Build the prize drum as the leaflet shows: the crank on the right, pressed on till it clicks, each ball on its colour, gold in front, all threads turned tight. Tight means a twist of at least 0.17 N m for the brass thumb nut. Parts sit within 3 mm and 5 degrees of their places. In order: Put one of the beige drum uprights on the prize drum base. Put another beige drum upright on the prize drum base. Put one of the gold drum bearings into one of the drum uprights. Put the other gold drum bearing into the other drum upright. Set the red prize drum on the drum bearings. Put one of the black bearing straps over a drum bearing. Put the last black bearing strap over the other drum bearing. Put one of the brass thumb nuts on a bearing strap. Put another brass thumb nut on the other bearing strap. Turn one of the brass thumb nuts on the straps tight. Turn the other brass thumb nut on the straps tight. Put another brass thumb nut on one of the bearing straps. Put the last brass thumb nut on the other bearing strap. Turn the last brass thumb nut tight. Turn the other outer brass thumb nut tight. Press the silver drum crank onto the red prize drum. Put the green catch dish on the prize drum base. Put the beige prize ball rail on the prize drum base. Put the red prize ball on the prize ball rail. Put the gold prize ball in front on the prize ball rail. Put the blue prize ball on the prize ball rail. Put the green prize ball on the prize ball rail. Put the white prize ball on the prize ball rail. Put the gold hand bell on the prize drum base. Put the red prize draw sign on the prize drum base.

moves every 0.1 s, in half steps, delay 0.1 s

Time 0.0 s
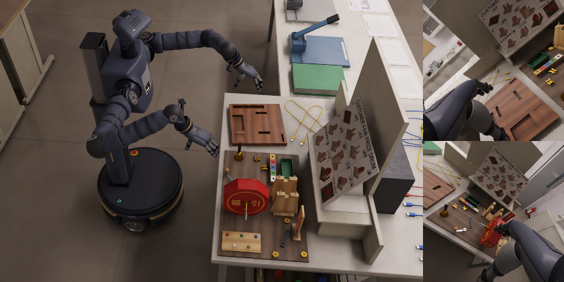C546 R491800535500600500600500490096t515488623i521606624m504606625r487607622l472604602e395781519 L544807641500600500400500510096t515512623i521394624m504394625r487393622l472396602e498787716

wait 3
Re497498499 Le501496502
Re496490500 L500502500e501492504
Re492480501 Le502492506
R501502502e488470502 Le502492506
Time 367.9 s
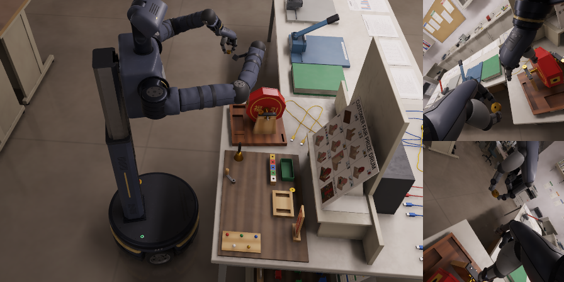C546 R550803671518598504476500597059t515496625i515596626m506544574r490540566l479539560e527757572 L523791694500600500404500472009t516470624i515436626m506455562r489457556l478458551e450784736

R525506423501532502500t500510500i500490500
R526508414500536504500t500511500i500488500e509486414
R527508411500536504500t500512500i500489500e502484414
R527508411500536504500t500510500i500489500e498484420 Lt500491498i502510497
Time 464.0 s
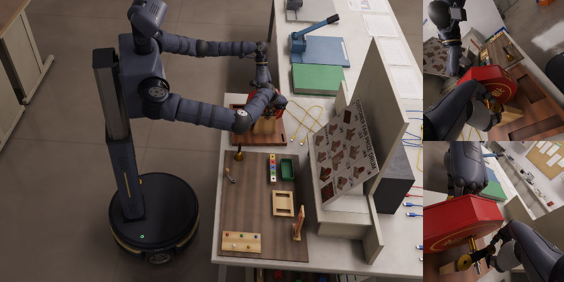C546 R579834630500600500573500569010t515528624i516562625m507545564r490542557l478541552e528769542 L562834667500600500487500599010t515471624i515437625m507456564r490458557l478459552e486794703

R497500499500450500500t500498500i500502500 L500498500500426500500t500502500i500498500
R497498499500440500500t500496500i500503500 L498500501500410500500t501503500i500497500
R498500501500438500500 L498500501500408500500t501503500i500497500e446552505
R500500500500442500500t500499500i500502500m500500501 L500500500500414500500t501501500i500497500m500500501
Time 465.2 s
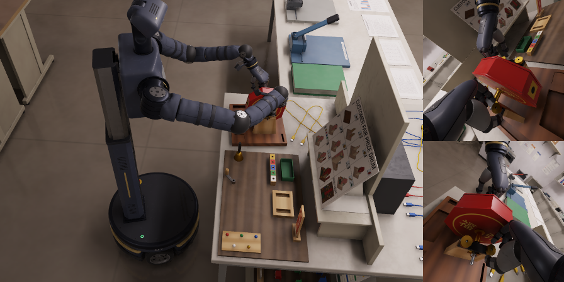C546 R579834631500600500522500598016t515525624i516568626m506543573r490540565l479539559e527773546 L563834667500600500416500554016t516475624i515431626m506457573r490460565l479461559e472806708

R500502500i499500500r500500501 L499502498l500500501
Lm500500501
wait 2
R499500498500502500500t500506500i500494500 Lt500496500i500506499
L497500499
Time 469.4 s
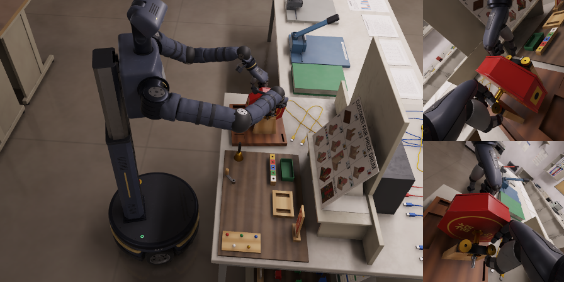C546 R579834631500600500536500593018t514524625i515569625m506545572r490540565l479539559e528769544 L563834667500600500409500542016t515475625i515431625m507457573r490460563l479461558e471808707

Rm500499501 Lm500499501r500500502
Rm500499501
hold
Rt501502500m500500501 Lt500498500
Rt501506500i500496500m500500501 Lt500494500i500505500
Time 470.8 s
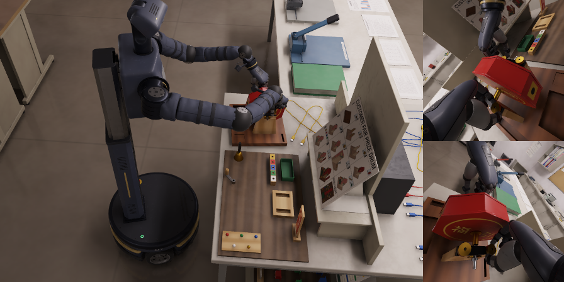C546 R579834630500600499550501587010t514529625i516564625m506544573r490540565l479539559e528766543 L562834667500600500417500556008t515470624i515437625m507456571r491460563l479461557e472806708

R500498500500564500500t502510498i501491498m500500497r500500497l501501497 L500498500500564500500m500500497
R500498500500564500500t503511497i501490497m500500497 L499498498500564500500m500500497r500500497l500500498
R502498499500548500500t504513497i501489497m500500497r500500497l500500498 L499498498499548498500
R500498500501522497500t505511497i501491497m500500497r500500497l500500498 Lm500500497r499499497l500499498
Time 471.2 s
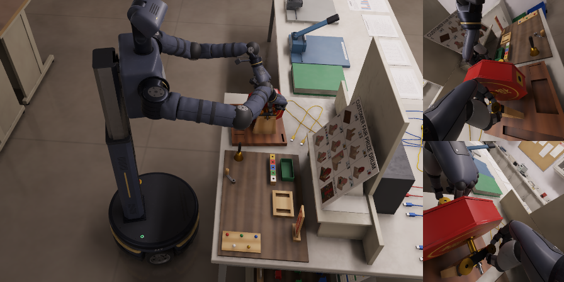C546 R579834630500600499584501554009t513530624i516563625m506544569r490540561l479540555e529765545 L563834667500600501452499588008t516469624i516437625m507456568r491460560l480461554e479800707

R500498500499506498500t505513496i501490497m500500497l500500498 L500498500500504500500
Rt505515496i501488497m500500497r500501497l500501498 Lm500500497
Ri501487496 Lt500485496i501514496r500499499l500499499
Rt503507498i501494498r500500499 Lt500493498i500507498m500500499
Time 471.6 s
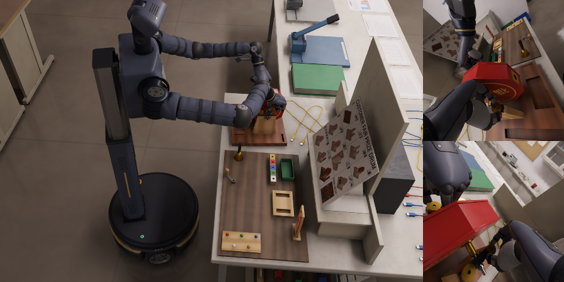C546 R579834630500600499589500546009t513530624i516563625m507544566r490540558l479540553e529765546 L563834667500600500461500592008t516469624i516437625m507456565r490459557l479460552e480799706

Rt501500500i500501500m500500502r500499501l500499501 Lt500501500i501500500m500500502r500500501l500500501
R499500498500482500500t500499500i500502500m500500502 L500498500500488500500t500502500i501499500m500500502r500501501l500501501
R497500499501452502500t500497500i500503500r500500501e500484483 L500498500500468500500t500503500i501497500
R497500499501436502500i500503500 L500500500500456500500t500503500i500497500
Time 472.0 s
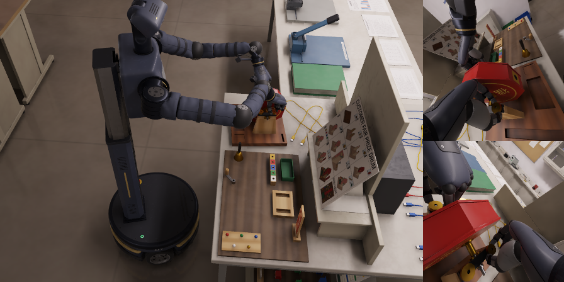C546 R579834630500600499586500551011t513528624i516564625m507544566r491540558l479540553e529765545 L563834667500600500457500590011t516472625i516435625m507456565r490459558l478460553e480800706

R500498500500434500500 L498500501500454500500
R500500500500436500500 L498500501500456500500t500502500m500500501r500500501l501500501
R500500500500436500500t501498500m500500501r500500501l500500501 L500500500500464500500i499499500m500500505r500500502l500500503
R500500500500434500500m500500504r500500502l500500502 L500500500500482500500t499501500m499500506r500499504
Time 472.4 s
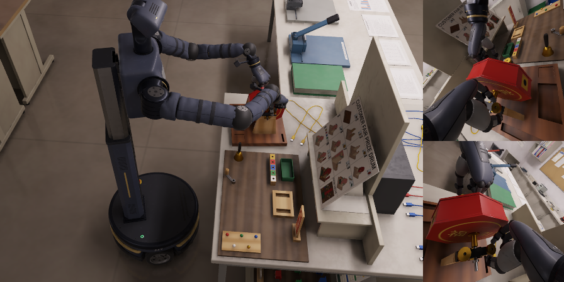C546 R579834630500600499547501588015t512526624i516567625m507544567r491540558l478539553e528767544 L563834667500600500427500569015t516475624i516432625m507456566r490460559l479460553e473804709

R500500500502432499500t502499500i499501500m500500505r499501504l500501504 Lm499500506r500500504
R498500501503452501500m500500505r499501504l500500503e496534529 Lm500500502r500500504l500500502
R498500501500480500500i499501500m500499503r500500504l500500503 Lm500500502r500500504
Rm500500502r500499503 Lm500500502r500500502l500500502
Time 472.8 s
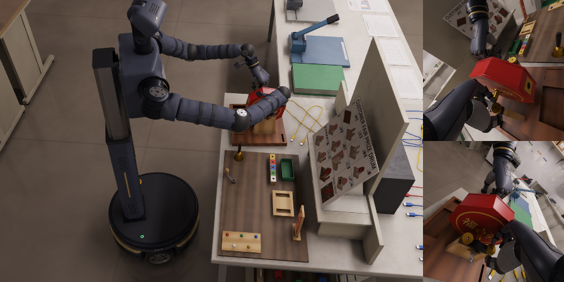C546 R579834630500600500511500599016t514524624i515568625m507544571r490541562l478540556e527773548 L563834667500600500424500565016t515475624i515431625m506457572r490460563l478460556e473804709

R499500498500498500500m500500502r500500502l501500502 Lr500500502
Rr500500502 Ll501500502
Ll501501502
hold
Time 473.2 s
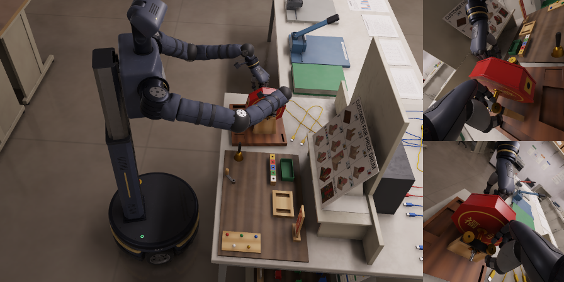C546 R579834630500600500508500600016t514525624i515568625m507543574r490540565l479539559e527774549 L563834667500600500424500565016t515475624i515431625m506457574r490460566l478460558e473804709

L500500500
Rt501505500i500496500 Lt500495500i500505500
R498498501 L501500497
R499498503500502500500 Lt500495500i500505500
R500500500t500499500i500496500 L499500498t500500499i500505500
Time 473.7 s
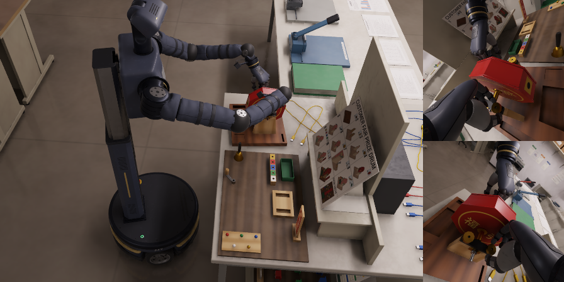C546 R579834630500600500508500600012t515528624i515566625m507543574r490540566l479540559e527774549 L563834667500600500424500565012t515473625i516435626m506457574r490460566l479461560e473804709

Ri500496500 L499500498500502500500t500497499i500502499
R500500500i500496500 Lt501491498i501507498m500500499r500500499l500500499
R500500500500508500500t500505499 L500500500500508500500t501486497i501511496m500500497r500500497l500500497
R500500500500532500500t501511498i501492498m500500497r500500498l500500499 L498500501500532500500t501491498i501507498l501500497
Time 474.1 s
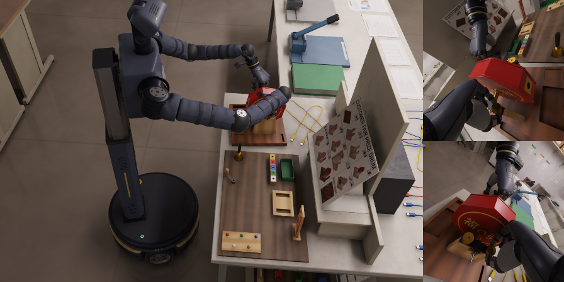C546 R579834631500600500509500600012t515526624i515563625m507543574r490540566l479540559e527774549 L563834667500600500425500566011t515473624i515437625m506456574r490460566l479461559e473804708

R502500499499554498500t502517496i502487495r500500497l500500497 L498500501500552500500t500492498m500500497r500500497
R501500497499562498500i502486495m500500497 L500500500500560500500m500500497r500500497l501499498
R501498497502564499500t504517495i503485495m500500497r500500497 L500500500500564500500t500493498m500500497l500500498
R502498499502564499500i502486495m500500497r500500497l501501498 L498500501500564500500m500500497r500500497l500500498
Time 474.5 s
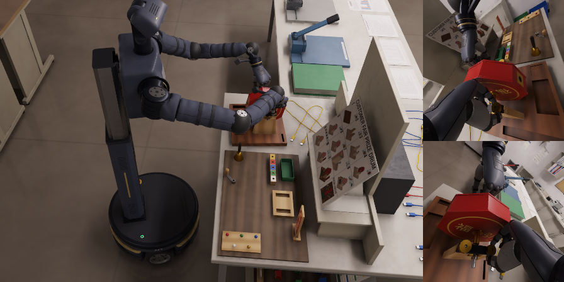C546 R579834630500600499542501591009t512528624i515561625m507544571r490540564l479540557e528770543 L563834667500600500451500587010t516471624i515436625m506456570r490460562l479461556e478800707

R502498499500556500500m500500497l501501498 L498500501500556500500m500500497r500500497l500500498
R502498499500534500500t507517496m500500497r500500497l501501498e503486508 L497498499500532500500
Rt508517496m500500497l500500498 Lt499494499m500499497r499499498l500499499
R500498500m500500497r500501497l500500498 Lt499493499i501509498l500499499
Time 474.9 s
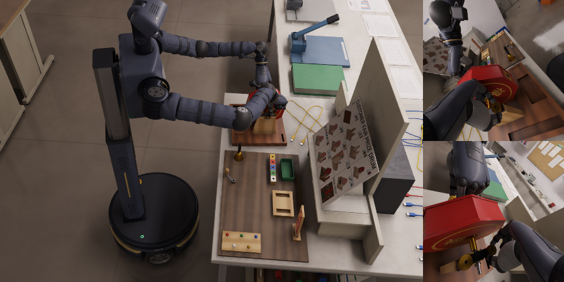C546 R579834631500600500572500569009t511529624i516561625m507544568r490540560l479541554e528765543 L563834667500600500487500599010t516471624i515436625m506456566r491460559l479460553e486795702

L500500500t499491498i502510497l500499499
Rt509518495i502487496m500500497r500501498l500501498 Lt499493498i501508498m500500499r500499499l500499499
hold
Rt506512497i501491497m500500499 Lt499496499i501505499
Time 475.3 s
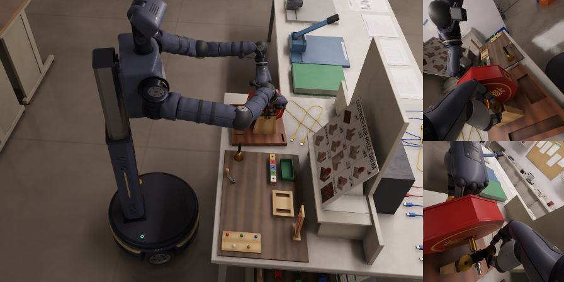C546 R579834631500600500573500569009t511528624i516561625m507544565r490541558l479541552e528765543 L563834667500600500487500599011t516471624i515436625m506455564r490459558l478459552e486795702

Rt501503499i500498499m500500501l500499501 Lt500499500i500501500
R500500500500494500500t499499500i499501500m500500502r500500501 L500500500500490500500t500501500i500499500m500500501r500501501
R500500500500470500500t500497500i500502500e502494499 L500500500500456500500t501502500i500498500
R497500499500450500500t500496500i499503500 L500500500500426500500t500503500i500496500
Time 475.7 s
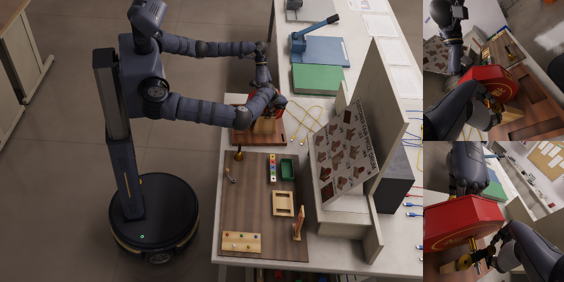C546 R579834631500600500569500572011t510527624i516563625m507544565r491541558l478540552e528765543 L563834667500600500480500598013t515473624i515435625m507455564r490459558l478459552e486795703

R498498501500442500500i500503500 L498500501500412500500t501502500i500497500
R498498501501438502500 L500498500500410500500t500502500i500498500m500500502r500500502l500501502e449542506
R498500501501442502500t502500500i500502500m500500502r500500502l500500502 L499500498500418500500t500501500m500501505r500501503l501502503e459544487
R500500500502466499500t503500500i500502500m499500506r500499504l500500503 L501500497499450498500m500502505r500500505l500501502
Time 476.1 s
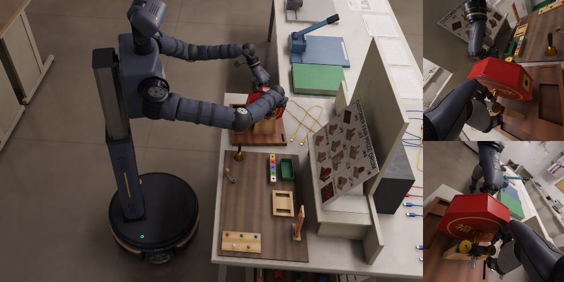C546 R579834631500600499532501595016t510524624i515566625m507544565r491541558l478540552e528768544 L563834667500600500424500565017t516475624i515432626m507456566r490460559l478459553e474804708

Rt504501500m499500506l500499503 Lm500501504r500500504l501502503
Ri500501500m500500502l500500502 Lm500501503r500499503
Rm500500502r500500502l500500502 Lm500500502r500500502l501501503
Rt501505500i500496500m500500504r499500504l501499504 Lt500495500i500505500m500499504r500500502l500499503
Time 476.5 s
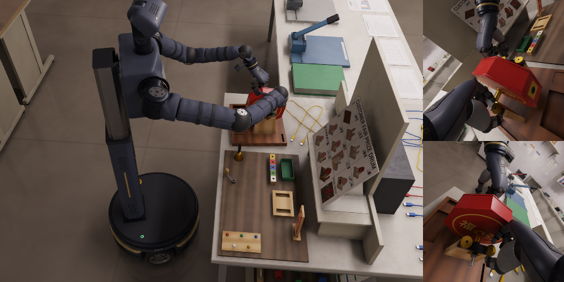C546 R579834631500600500523500597017t514524624i515568625m506544570r491540562l478540556e528770546 L563834667501600500416500554016t515476624i515431626m507458571r490460564l479462557e471808706

R499500498 L500500500501500502500r500500502
R500500496i500496500 Lt499495500i500506500
R501500497t500499500i500496500r500500501 L501500497500502500500t499501500i500506500l500500501
Rt500501500i500499500 Lt500498499i500502499
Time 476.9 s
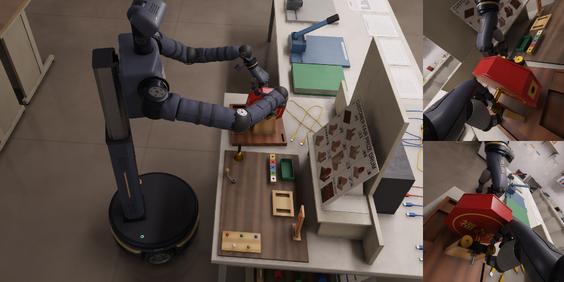C546 R579834630500600500523500597012t515528624i516565625m506543574r490540566l479539560e528770545 L563834667500600500416500554012t515473625i515436626m507456574r490460566l479461559e472807706

R500500500500502500500t501507498i501494498m500500499r500500499l500500499 Lt501491498i501507498m500500499r500500499l500500499
R500500500500508500500t501513497i501488496m500500497r500500497l501500497 L498500501500506500500t501484496i502511496m500500497r500500497l501500497
R500500500500528500500t501515496i502485495 L498500501500530500500t501481495i502514495
R500500500500550500500i502486496m500500497r500500497l501501497 L498500501500552500500i502515495m500500497r500500497l501499497
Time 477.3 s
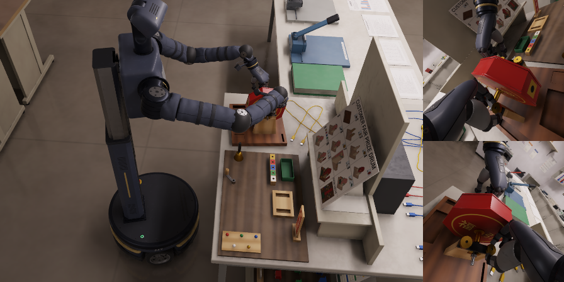C546 R579834630500600500528500596009t515529624i515563625m506544572r490540564l479539558e528770545 L563834667500600500419500559010t516472624i515437625m507456573r490460564l479461558e472807706

R500500500500560500500t502515496m500500497r500500497l501500497e505470490 L498500501498560501500t501489497i502511497m500500497r500500497
R500500500500562500500m500500497e504482499 L497500499499560503500t499495499i501507498m500500497r500500497l500500498
R500500500500562500500t505515496m500500497r500500497l500500498 L498498501500562500500m500500497r500500497l500500498
R500500500500560500500t507515496m500500497r500501497l500500498 L500498500500560500500i501508498m500500497r500500497l500500498
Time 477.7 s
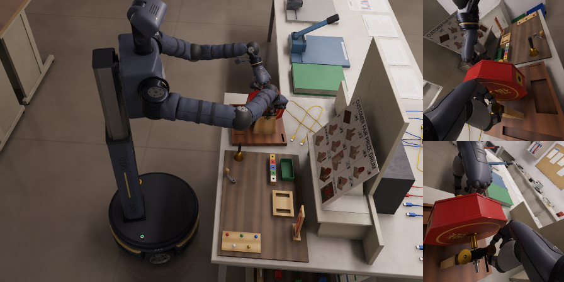C546 R579834630500600500567500575008t510530624i516562625m506544569r490540561l479539555e529765543 L562834667499600500453500588009t517471624i515437625m507456569r490460561l479460555e478802706

R502498499499538498500 L500500500500536500500m500500497l500499498
R500498500499514498500t511515496m500500497r500501498l500501498 L500498500500512500500
Lt497493498m500499498r499499499l500499499
Rt512515496m500500497r500501498 Lt498492498i502510497m500499498l500499499
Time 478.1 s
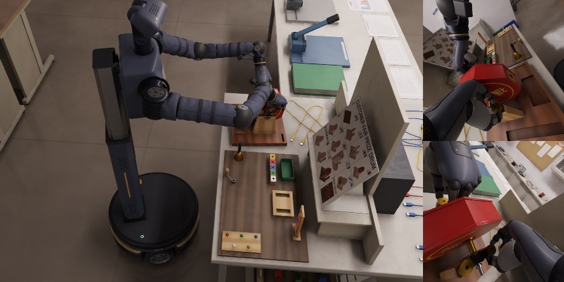C546 R579834630501600500582500558008t509530624i517562625m507544565r490541558l479540552e529764544 L563834667499600500474500597010t517471624i515437625m507456566r490460558l479459553e483798703

Lt498490497i502512496m500499498r500499499
Rt512516496m500501498r500501499l500501499 Lt498488497i502513496r500499498l500499499
Lt498487496i503514495m500500499
R496498501 Lt498485496i503516495r500499499
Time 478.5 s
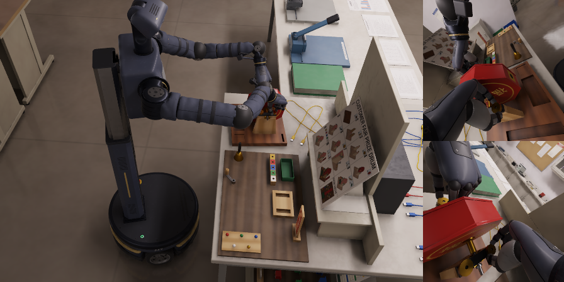C546 R579834630501600500581500558009t511529624i517562625m507544563r490541556l478541551e529764544 L563834667499600500474500596010t517471624i515438625m507455564r490458557l478458552e484798703

Rt512516496r499502499l500501500 Lr500498499
Li502515495
hold
R498500501
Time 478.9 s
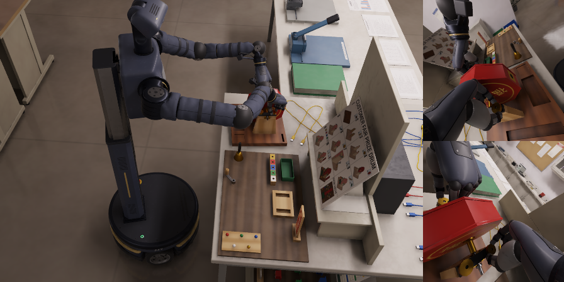C546 R579834630501600500581500558009t512529624i517562625m507545562r490543556l478542551e529764544 L563834667499600500474500596009t517471624i516438625m507455563r490457556l478458551e484798703

Rt506508498i500494498 Lt499493498i501508498
Rt499500500i500499500 Lt501500500i501500500
Rt500498500i500501500 L498500501500476500500t500502500i500499500
Rt500497500i500502500 L498502501502432499500t500503500i500497500
Rt501497500i500504500 L498500501502402499500t500503500i500497500
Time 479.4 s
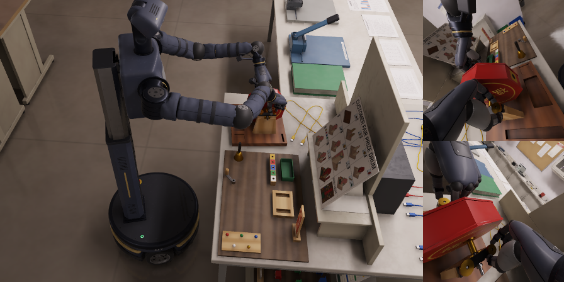C546 R579834631501600500581500558012t511527624i517564625m507545562r490543556l478542551e529764544 L563835667499600501460499591012t517473625i516436626m507455563r490457556l478458551e482799704

L500498500500392500500t500503500i500497500
Rt501498500m500500502r500499501l500499501 L502498499499408498500i500498500
R501500497t502499500i499501500m500499506r500498503l500500503 L502500499499450498500t500501500i500498500m500500501r500500501
Rt503500500i499501500m500498507r500498507l500499504 Lt499500500i500499500m500501505r500500503l500500503
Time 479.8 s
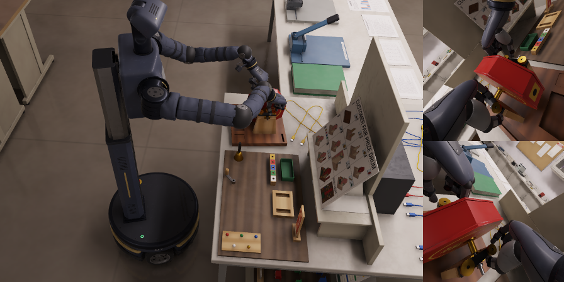C546 R579834631501600500582500558016t512525624i516568625m507545564r490543556l478542551e529764544 L563834667500600500410500544017t517475625i516432626m507455563r490457556l478458551e471807707

Rm500499507r500500505l501498506 Lm499500506r500502506l501502505
Rm500500503r500500503 Lm499500506r500501503l500501503
Rt501500500m500500502r500500502l501500502 L499500498t499494500i500505500m499501507r500502507l501502506
Rm500500502r500500502l500500502 Lm500501505
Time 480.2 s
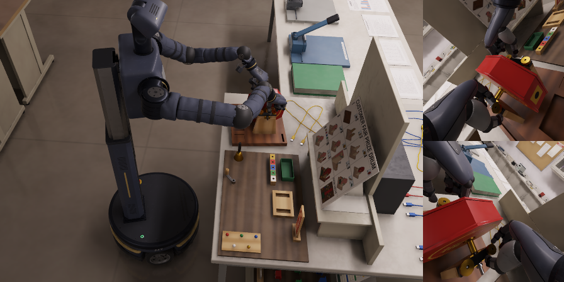C546 R579834631501600500582500558016t514525624i516568625m507543571r490541562l478540557e529764544 L563834668500600500409500542017t516475625i516431626m506455570r490458561l478459555e471808707

Rr500500502 L499500498i500506500
Rm500500502r500500502 L499500498500502500500t499500500i500506500
Rm500501502 Li500506500
Rr500499501l501499501 Lt500493498i500505498
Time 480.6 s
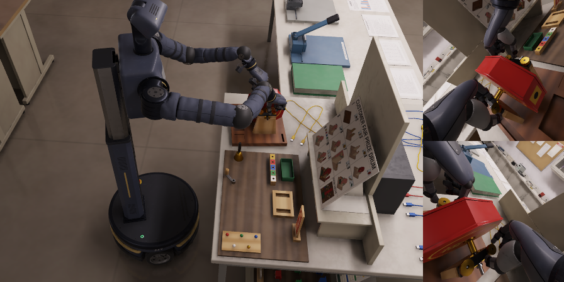C546 R579834631501600500582500558016t515525624i516569625m507543573r490541565l478540559e529764544 L563834667500600500410500543011t515473625i515437626m506456574r490459566l479461560e471808707

Rr500499501 L500502500500510500500t501486496i501510496m500500497r500500498l500500498
L498502501500534500500t502480494i503515494r500500497
L498500501500554500500t502482495m500500497l501500497
L500500500500562500500t500483495m500500497r500500497
